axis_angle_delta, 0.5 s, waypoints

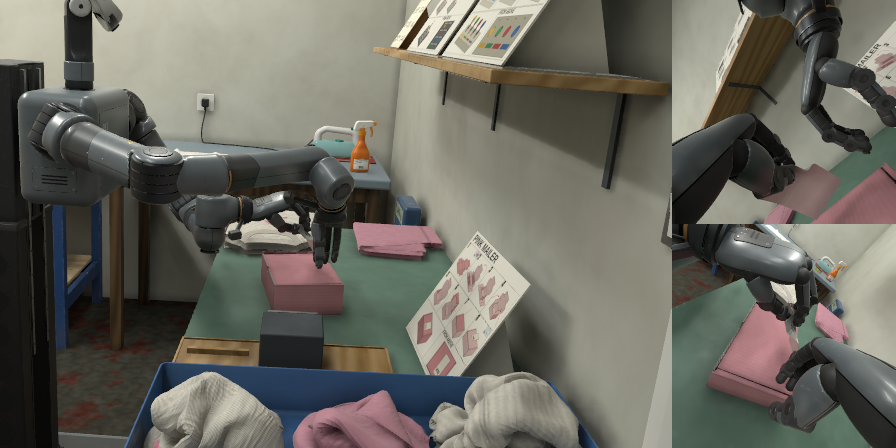R 629 -136 144, 0 -4 -100, 2 100 -4, 25, tips 17 26 123, 25 68 125, 6 68 125, -14 68 121. L 584 -32 185, 68 37 -63, -64 -11 -76, 0, tips 17 -40 122, 24 -52 124, 6 -51 123, -13 -51 121. Base. Camera 636 -1641 626, 1 97 -26, 100 1 8

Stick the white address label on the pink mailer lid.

right position: 0.0 0.0 0.0; gripper: 2.5; thumb: 0.0 0.0 0.0; index: 0.0 0.0 0.0; middle: 0.0 0.0 0.0; ring: 0.0 0.0 0.0
left position: 0.1 -0.4 -1.8; rotation: 0.65 -0.04 -0.76 15.8; thumb: 0.1 -0.3 -0.1; index: 0.0 0.3 -0.1; middle: 0.0 0.2 0.0; ring: 0.0 0.0 0.0
